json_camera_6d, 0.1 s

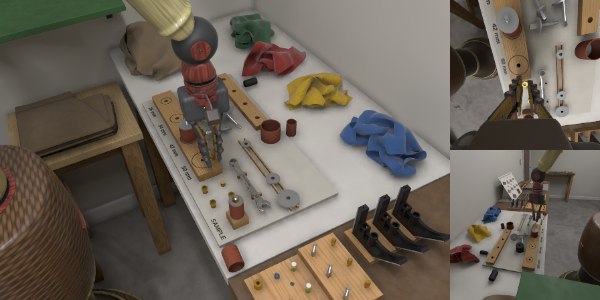R -29 9 891, 9 72 69, 94 -28 17, 11. Base. Camera 705, -7 -72 -69
{"arm": {"position": [-0.029, 0.009, 0.891], "rotation": [-0.316, -0.634, 0.706, 0.945, -0.279, 0.172], "gripper": 0.011}, "base": [0.000, 0.000, 0.000]}

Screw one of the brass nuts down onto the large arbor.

{"arm": {"position": [-0.046, -0.021, 0.906], "rotation": [-0.658, -0.480, 0.580, 0.748, -0.502, 0.433], "gripper": 0.008}, "base": [0.000, 0.000, 0.000]}
